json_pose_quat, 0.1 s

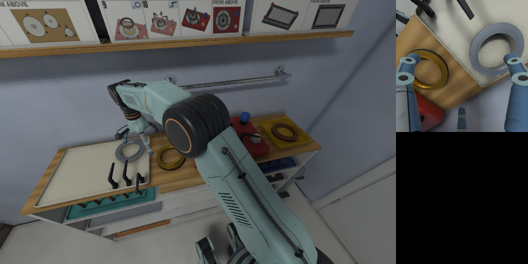R 550 247 98, -1 0 -100, 98 18 -1, 142, tips 0 -89 143, 77 45 142, -77 44 143. Base. Head -23 45. Camera 57 176 584, 65 -27 -71, -39 -92 0
{"arm": {"position": [0.550, 0.247, 0.098], "rotation": [0.002, -0.640, -0.769, 0.004], "gripper": 0.142, "thumb": [0.000, -0.089, 0.143], "index": [0.077, 0.045, 0.142], "middle": [-0.077, 0.044, 0.143]}, "base": [0.000, 0.000, 0.000], "head": [-0.396, 0.784]}

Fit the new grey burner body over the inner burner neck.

{"arm": {"position": [0.550, 0.249, 0.097], "rotation": [0.002, -0.639, -0.769, 0.005], "thumb": [0.000, -0.089, 0.142], "middle": [-0.077, 0.044, 0.142]}, "base": [0.003, 0.019, 0.000], "head": [-0.394, 0.784]}
